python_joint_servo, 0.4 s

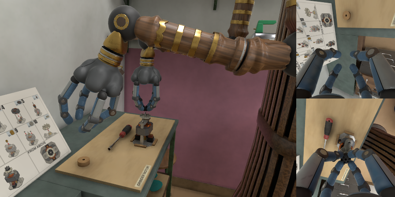R joints -74 -6 42 103 4 -99 -120, 454 -38 184, 0 0 -100, -90 44 0, 25, tips 0 -22 178, 23 -1 179, 1 23 178, -21 0 178. L joints -2 -16 12 118 1 -78 36, 521 343 247, 41 10 -91, -64 -68 -36, 43, tips 0 31 179, 31 0 179, 0 -31 179, -31 0 179. Torso joints 776. Base. Camera 199 815 471, 26 -93 -27, -96 -29 4
right.servo_j([-1.294, -0.100, 0.727, 1.797, 0.063, -1.720, -2.103])
right.gripper.move(0.025)
right.move_thumb(0.000, -0.022, 0.178)
right.move_index(0.023, -0.001, 0.179)
right.move_middle(0.001, 0.023, 0.178)
right.move_ring(-0.021, 0.000, 0.178)
left.servo_j([-0.040, -0.277, 0.205, 2.067, 0.017, -1.364, 0.624])
left.gripper.move(0.043)
left.move_thumb(0.000, 0.031, 0.179)
left.move_index(0.031, 0.000, 0.179)
left.move_middle(0.000, -0.031, 0.179)
left.move_ring(-0.031, 0.000, 0.179)
torso.move(0.776)
base.move(0.000, 0.000, 0.000)

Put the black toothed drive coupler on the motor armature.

right.servo_j([-1.289, -0.099, 0.727, 1.790, 0.067, -1.715, -2.106])
right.gripper.move(0.011)
right.move_thumb(0.000, -0.011, 0.171)
right.move_index(0.003, -0.002, 0.168)
right.move_middle(-0.001, 0.004, 0.168)
right.move_ring(-0.004, -0.001, 0.169)
left.move_thumb(0.000, 0.032, 0.179)
